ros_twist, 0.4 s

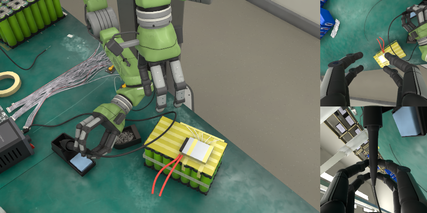R 647 -139 129, 83 -52 -17, 19 56 -81, 12, tips 18 -14 145, 18 15 145, -18 12 144, -18 -12 144. L 664 66 386, 30 10 -95, -87 -38 -32, 49, tips 19 33 147, 18 -33 146, -18 -33 146, -18 32 146. Camera 1083 75 879, -62 -2 -78, -3 100 0

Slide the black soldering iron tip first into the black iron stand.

right_twist: {linear: {x: 0.000, y: 0.000, z: 0.000}, angular: {x: 0.00, y: 0.00, z: 0.00}}
right_gripper: {position: 0.018}
right_thumb: {thumb_x: 0.000, thumb_y: -0.037, thumb_z: 0.012}
right_index: {index_x: 0.000, index_y: 0.052, index_z: 0.019}
right_middle: {middle_x: 0.000, middle_y: 0.045, middle_z: 0.017}
right_ring: {ring_x: 0.000, ring_y: -0.040, ring_z: 0.016}
left_twist: {linear: {x: 0.000, y: 0.000, z: 0.000}, angular: {x: 0.00, y: 0.00, z: 0.00}}
left_gripper: {position: 0.049}
left_thumb: {thumb_x: 0.000, thumb_y: 0.000, thumb_z: 0.000}
left_index: {index_x: 0.000, index_y: 0.000, index_z: 0.000}
left_middle: {middle_x: 0.000, middle_y: 0.000, middle_z: 0.000}
left_ring: {ring_x: 0.000, ring_y: 0.000, ring_z: 0.000}
